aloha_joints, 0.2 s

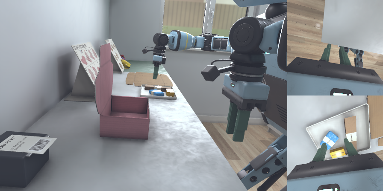R joints 111 79 -81 99 87 -88 28, 475 -495 105, 6 0 -100, -14 -99 -1, 56. L joints 149 79 -114 137 -83 89 -123, 351 331 143, 0 -1 -100, 0 -100 1, 27. Torso joints 366. Base. Camera 573 792 343, -3 -96 -27, -100 1 6
[2.608, 1.372, -1.995, 2.383, -1.440, 1.547, -2.150, 0.25, 1.943, 1.379, -1.411, 1.733, 1.519, -1.528, 0.496, 0.51, 0.366, 0.000, 0.000, 0.000]

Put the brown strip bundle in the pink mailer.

[2.606, 1.367, -1.997, 2.384, -1.444, 1.553, -2.146, 0.24, 1.925, 1.436, -1.392, 1.632, 1.547, -1.575, 0.355, 0.53, 0.366, 0.000, 0.000, 0.000]
